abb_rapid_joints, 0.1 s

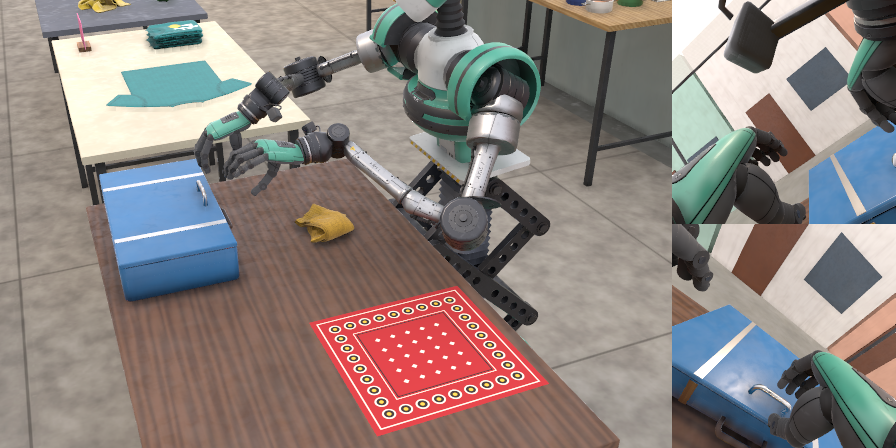R joints 68 33 -62 105 24 -82 61, 593 -82 177, 23 -1 -97, 97 -3 23, 34, tips 15 23 124, 21 71 125, 4 71 126, -12 71 122, -28 74 109. L joints 38 33 -46 122 -20 -65 60, 576 82 215, 72 -3 -70, -70 2 -72, 65, tips 15 -7 125, 21 -87 126, 4 -87 125, -12 -87 122, -28 -89 109. Torso joints 255. Base. Camera 929 1552 960, -31 -81 -50, -93 37 -2
T_ROB_R: MoveAbsJ [67.6,33.4,-61.7,105.0,24.4,-82.2,60.9], vmax, fine, tool0;
T_ROB_R: g_MoveTo 33.6;
T_ROB_R: Set_thumb [14.7,22.7,124.0];
T_ROB_R: Set_index [21.0,71.2,125.4];
T_ROB_R: Set_middle [3.9,71.3,125.7];
T_ROB_R: Set_ring [-12.4,71.4,121.8];
T_ROB_R: Set_little [-27.8,73.6,108.9];
T_ROB_L: MoveAbsJ [37.7,33.0,-46.0,121.5,-20.0,-65.0,60.4], vmax, fine, tool0;
T_ROB_L: g_MoveTo 64.8;
T_ROB_L: Set_thumb [14.8,-6.8,124.5];
T_ROB_L: Set_index [20.8,-86.9,125.6];
T_ROB_L: Set_middle [3.9,-86.5,125.3];
T_ROB_L: Set_ring [-12.3,-87.1,121.6];
T_ROB_L: Set_little [-27.7,-88.8,108.9];
Set_torso [254.6];
Set_base [0.0,0.0,0.0];

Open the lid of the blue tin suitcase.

T_ROB_R: MoveAbsJ [67.6,33.4,-61.6,105.1,24.4,-82.2,60.9], vmax, fine, tool0;
T_ROB_R: g_MoveTo 33.2;
T_ROB_R: Set_thumb [14.7,22.9,124.0];
T_ROB_R: Set_index [20.6,71.0,125.6];
T_ROB_R: Set_middle [4.0,71.9,124.9];
T_ROB_R: Set_ring [-12.3,71.6,121.9];
T_ROB_R: Set_little [-27.7,73.7,108.9];
T_ROB_L: MoveAbsJ [37.6,33.0,-46.0,121.6,-20.1,-65.0,60.4], vmax, fine, tool0;
T_ROB_L: g_MoveTo 65.3;
T_ROB_L: Set_index [21.1,-87.0,125.5];
T_ROB_L: Set_middle [3.9,-86.1,125.7];
T_ROB_L: Set_ring [-12.1,-86.7,121.3];
T_ROB_L: Set_little [-27.7,-88.9,108.9];
Set_base [6.0,-0.2,0.0];
